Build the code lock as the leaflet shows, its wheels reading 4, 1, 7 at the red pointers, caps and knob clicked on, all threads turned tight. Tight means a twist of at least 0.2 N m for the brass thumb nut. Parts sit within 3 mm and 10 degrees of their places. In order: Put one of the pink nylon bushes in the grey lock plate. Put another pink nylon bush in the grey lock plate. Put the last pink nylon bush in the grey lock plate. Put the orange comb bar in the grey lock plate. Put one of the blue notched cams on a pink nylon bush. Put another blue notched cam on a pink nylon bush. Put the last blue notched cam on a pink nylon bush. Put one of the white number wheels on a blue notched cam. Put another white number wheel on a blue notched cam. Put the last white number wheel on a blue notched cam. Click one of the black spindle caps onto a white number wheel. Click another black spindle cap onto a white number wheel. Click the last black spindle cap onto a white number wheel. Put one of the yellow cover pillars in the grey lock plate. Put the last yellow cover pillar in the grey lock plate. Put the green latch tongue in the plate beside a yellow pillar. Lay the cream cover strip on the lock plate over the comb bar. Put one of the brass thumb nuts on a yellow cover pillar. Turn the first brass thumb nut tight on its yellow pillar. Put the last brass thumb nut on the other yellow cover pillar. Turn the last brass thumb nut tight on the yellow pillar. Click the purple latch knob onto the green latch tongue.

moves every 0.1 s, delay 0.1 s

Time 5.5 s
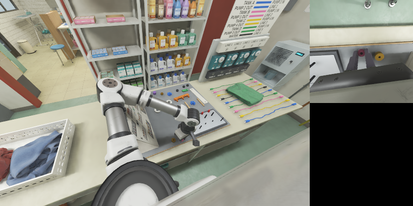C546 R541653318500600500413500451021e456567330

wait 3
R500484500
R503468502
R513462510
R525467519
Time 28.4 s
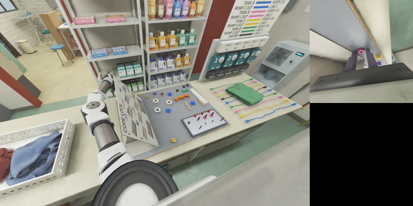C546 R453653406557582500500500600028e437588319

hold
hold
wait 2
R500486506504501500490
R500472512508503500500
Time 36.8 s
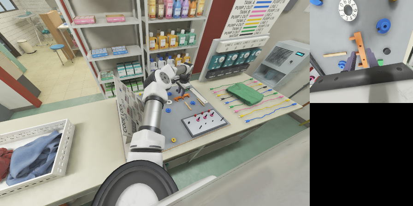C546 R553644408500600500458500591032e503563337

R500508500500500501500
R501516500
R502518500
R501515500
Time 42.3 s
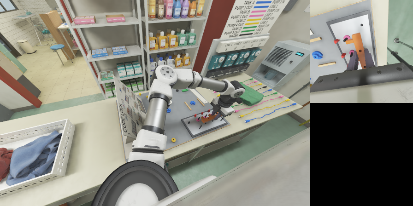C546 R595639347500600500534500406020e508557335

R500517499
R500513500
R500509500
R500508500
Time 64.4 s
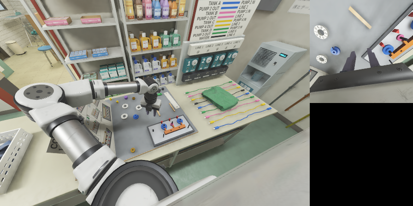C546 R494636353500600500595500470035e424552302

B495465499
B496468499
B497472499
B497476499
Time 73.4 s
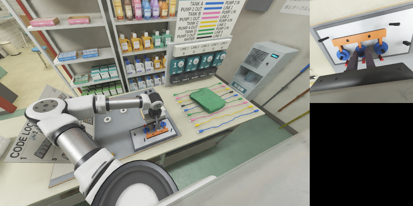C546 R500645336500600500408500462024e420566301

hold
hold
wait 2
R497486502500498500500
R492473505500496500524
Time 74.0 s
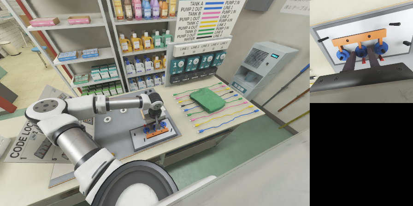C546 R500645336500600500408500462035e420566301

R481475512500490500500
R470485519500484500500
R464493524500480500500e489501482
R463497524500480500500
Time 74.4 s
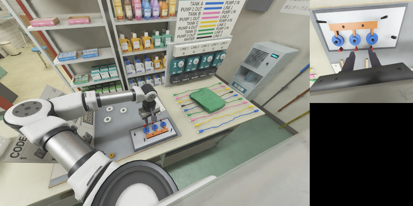C546 R490636342500600500416500446047e417561295

R463500524500480500500
R463500524500480501500
R464500524500480501500
R464500523500480500500
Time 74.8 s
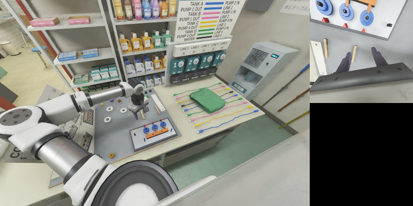C546 R475636353500600500435500424059e413562289

R464501523500480500500
R463501524500480501500
R464502524501481501500
R464503524501481500500
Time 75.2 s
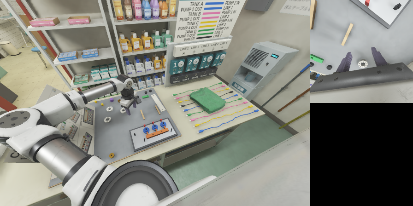C546 R459636363500600499460499408059e412563288

R463507524500480500500
R465510523500481501500
R472517518501485501500
R480520513501489500500
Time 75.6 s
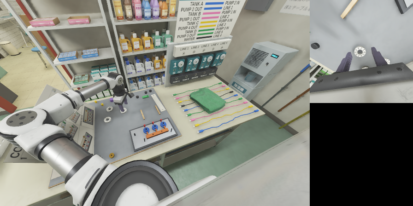C546 R445640373500600499487499401059e413565290

R490514507500494500500
R497505502
hold
hold
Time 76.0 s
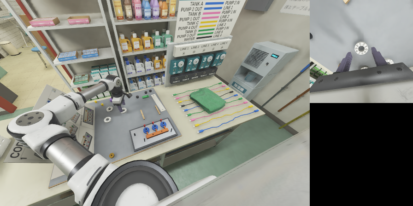C546 R441645375500600499495499400059e413569291

R500507500
R500515500501499500500
R500517500
R500514500
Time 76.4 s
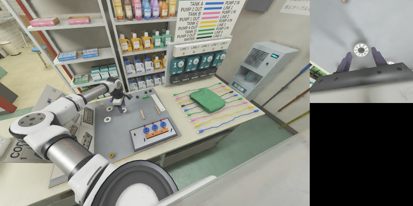C546 R441649375500600500495500400059e413570291

R500512500
R500511500
R500506500
R500502500
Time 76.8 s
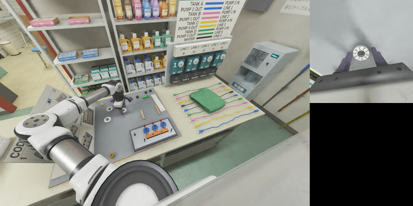C546 R441654375500600500496500400059e413573292

hold
R500500500500500500477
hold
hold
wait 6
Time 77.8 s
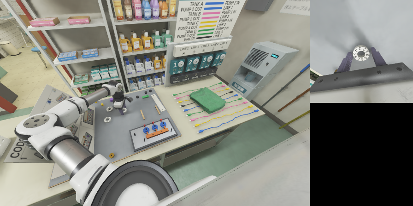C546 R441654375500600500496500400049e413573292

hold
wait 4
R500484500
R502468498
R513461488500504500500
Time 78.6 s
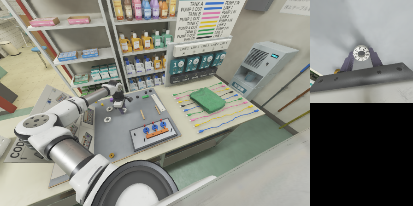C546 R441652375500600500496500400045e413572291

R524466477499508500500
R533476468499510500500
R538486463500511500500
R541494461500512500500
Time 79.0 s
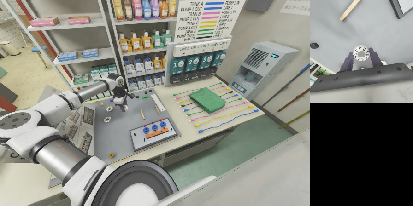C546 R450637367500600500486500401045e412563286

R541497461499513499500
R541499461499513499500
R541501461499513499500
R541501461500513500500
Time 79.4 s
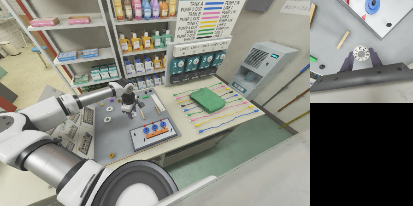C546 R466635350500600501468501405045e410559281

R540502462500513500500
R535503467499511499500
R527504475499508499500
R515503486
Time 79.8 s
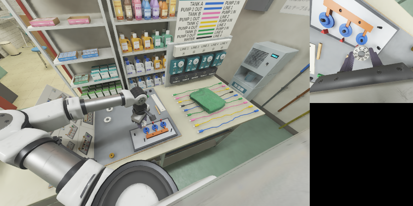C546 R482636334500600501452501412045e411558283

R505502495500502500500
hold
R500500500
R500501500
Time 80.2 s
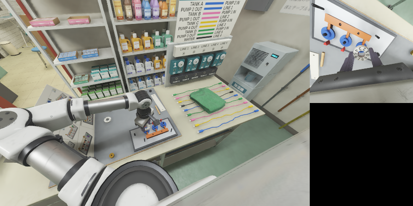C546 R486637331500600501448501415045e412558284

R500507500
R500514501
R500514501
R500511500
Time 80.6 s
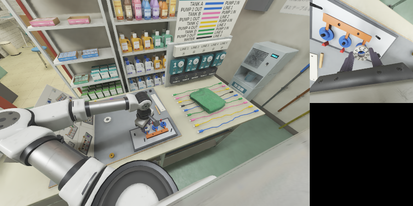C546 R486640331500600501448501414045e412560285

R500508500
R500507500
R500507500
R500507500
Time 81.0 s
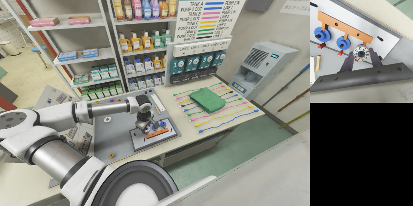C546 R486644331500600501448500415045e412562286

hold
hold
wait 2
R500501500500499500514
hold
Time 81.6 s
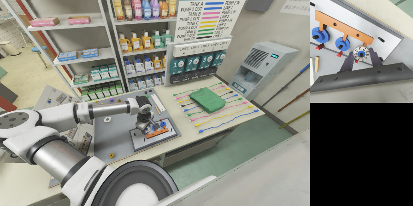C546 R486646331500600501448501414045e412562286

R500501500500500500500
hold
hold
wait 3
R498486501500499500500
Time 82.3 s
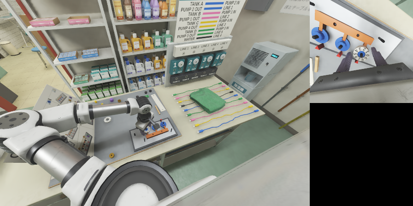C546 R486646331500600501448501414059e412563286

R494473502500497500500
R481473506500489500500
R468483511500482500500
R461492513500478500500e491498473
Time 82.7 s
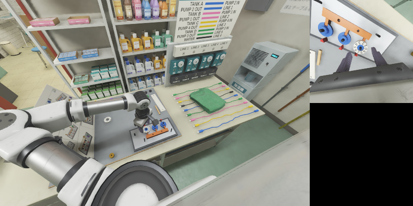C546 R483638332500600501455501411059e411558282

R460497513500478500500e493502477
R460499513500478500500
R460499514500478500500
R460500513500477500500
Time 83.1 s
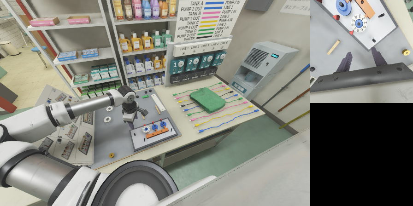C546 R466635338500600501485501401059e407557272

R460500513500477500500
R461500513500478501500
R460500513500478501500
R460500514500478500500
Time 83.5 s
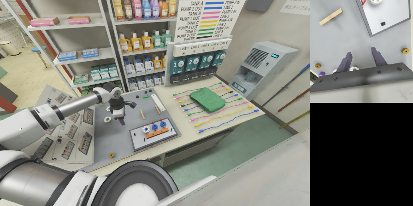C546 R449635343500600500519500402059e406558266

R460501513500478500500
R460501513500478501500
R460501513500477501500
R461505514500478500500
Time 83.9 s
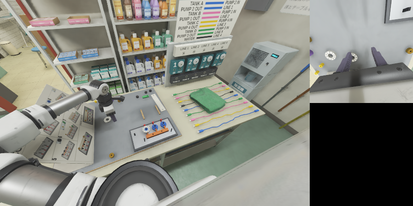C546 R432635349500600500549500413059e406558265

R463512512500479500500
R475521508500486500500
R488524504500494501500
R497516502501498501500
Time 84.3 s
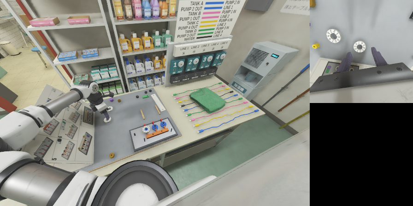C546 R418640354501600499572499430059e405562267

R500506501
hold
hold
R500507500
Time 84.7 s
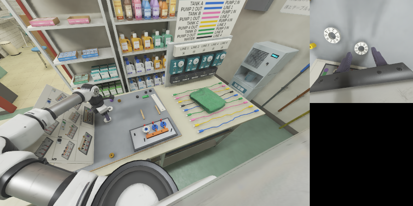C546 R417644355500600500573500432059e405564268

R499514500
R500516500
R500514500
R500513500
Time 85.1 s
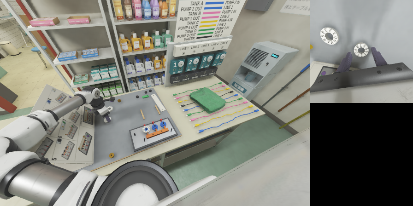C546 R417649355500600500573500432059e405566268

R500511500
R500506500
R500502500
hold
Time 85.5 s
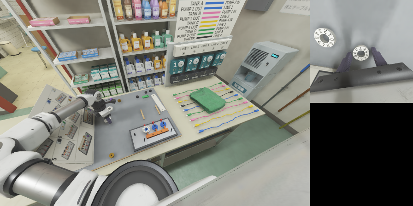C546 R417653354500600500573500432059e405569269

R500500500500500500477
hold
hold
hold
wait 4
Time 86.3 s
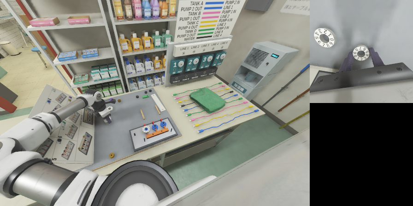C546 R417653354500600500573500432045e405569269

hold
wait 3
R500486500
R502471500500501500500
R513463497500506500500
